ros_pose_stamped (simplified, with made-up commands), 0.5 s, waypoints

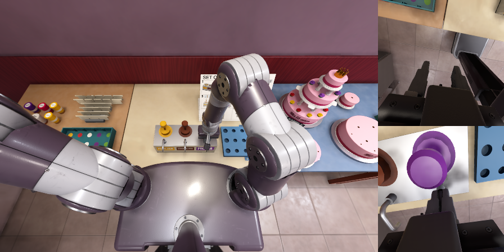R 313 -91 146, -1 0 -100, 1 -100 0, 8. L 140 415 319, 0 -1 -100, 1 -100 1, 45. Base. Head 0 62. Camera 7 1 879, 47 0 -88, 0 -100 0
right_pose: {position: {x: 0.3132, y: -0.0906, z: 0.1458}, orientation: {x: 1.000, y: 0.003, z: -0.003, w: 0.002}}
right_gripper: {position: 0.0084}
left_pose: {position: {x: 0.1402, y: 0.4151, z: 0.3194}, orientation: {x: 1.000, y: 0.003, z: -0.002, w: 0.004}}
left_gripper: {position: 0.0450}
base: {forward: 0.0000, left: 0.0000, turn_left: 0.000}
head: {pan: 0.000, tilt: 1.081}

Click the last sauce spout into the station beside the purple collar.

right_pose: {position: {x: 0.3128, y: -0.0901, z: 0.1452}, orientation: {x: 1.000, y: 0.003, z: -0.003, w: 0.002}}
right_gripper: {position: 0.0224}
left_pose: {position: {x: 0.1395, y: 0.4152, z: 0.3196}, orientation: {x: 1.000, y: 0.003, z: -0.002, w: 0.004}}
base: {forward: 0.0001, left: -0.0002, turn_left: 0.000}
